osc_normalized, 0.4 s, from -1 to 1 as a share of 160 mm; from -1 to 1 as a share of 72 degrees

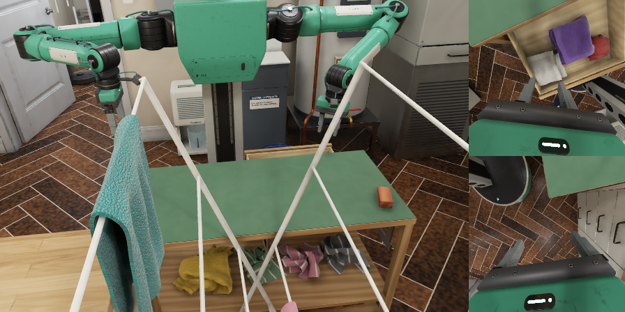R 392 -361 1008, 0 -1 -100, 100 -2 0, 100. L 298 365 865, 1 -10 -99, -53 -84 8, 47. Base. Camera 1498 -81 1531, -85 7 -53, 10 99 -4

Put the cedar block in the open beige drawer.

[0.000, 0.000, 0.000, 0.000, 0.000, 0.000, -0.83, 0.011, -0.002, 0.033, 0.000, -0.001, -0.023, 0.14, 0.000, 0.000, 0.000]
